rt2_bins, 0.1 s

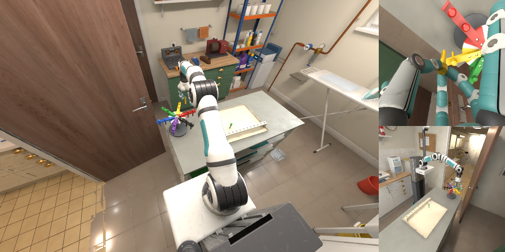R 776 -131 296, 5 -2 -100, 22 98 -1, 12, tips 0 -13 145, 100 -33 140, 8 12 145, -8 11 146, -100 -32 140. Base. Camera 14 157 933, 58 -25 -78, -39 -92 0

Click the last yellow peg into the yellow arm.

0 137 136 126 129 128 130 255 128 128 127 128 128 128 127 127 127 128 127 127 128 128 128 128 128 128
